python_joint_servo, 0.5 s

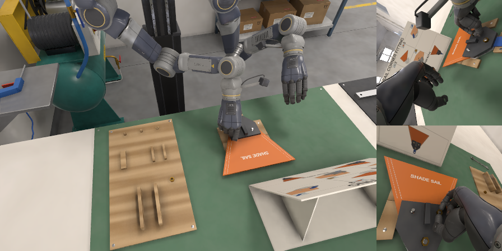R joints -76 46 35 69 -53 -85 64, 447 172 11, 0 14 -99, 92 -38 -5, 2, tips 17 35 106, 18 60 107, 7 45 63, -10 42 57, -22 42 51. L joints 88 20 -43 120 54 -92 -56, 400 377 96, 33 18 -93, -83 52 -20, 30, tips 15 -24 125, 21 -69 126, 4 -69 125, -12 -70 122, -27 -72 109. Torso joints 626. Base. Camera 909 -79 699, -61 11 -78, 22 98 -3
right.servo_j([-1.322, 0.798, 0.611, 1.200, -0.923, -1.488, 1.118])
right.gripper.move(0.002)
right.move_thumb(0.017, 0.035, 0.106)
right.move_index(0.018, 0.060, 0.107)
right.move_middle(0.007, 0.045, 0.063)
right.move_ring(-0.010, 0.042, 0.057)
right.move_little(-0.022, 0.042, 0.051)
left.servo_j([1.545, 0.357, -0.748, 2.094, 0.943, -1.606, -0.978])
left.gripper.move(0.030)
left.move_thumb(0.015, -0.024, 0.125)
left.move_index(0.021, -0.069, 0.126)
left.move_middle(0.004, -0.069, 0.125)
left.move_ring(-0.012, -0.070, 0.122)
left.move_little(-0.027, -0.072, 0.109)
torso.move(0.626)
base.move(0.000, 0.000, 0.000)

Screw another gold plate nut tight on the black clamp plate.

right.servo_j([-1.218, 0.593, 0.600, 1.469, -0.318, -1.240, 0.153])
right.gripper.move(0.000)
right.move_thumb(0.019, 0.039, 0.104)
right.move_index(0.019, 0.059, 0.106)
right.move_middle(0.007, 0.044, 0.074)
right.move_ring(-0.010, 0.041, 0.065)
right.move_little(-0.021, 0.039, 0.059)
left.servo_j([1.544, 0.361, -0.747, 2.092, 0.945, -1.606, -0.976])
left.move_middle(0.004, -0.069, 0.126)
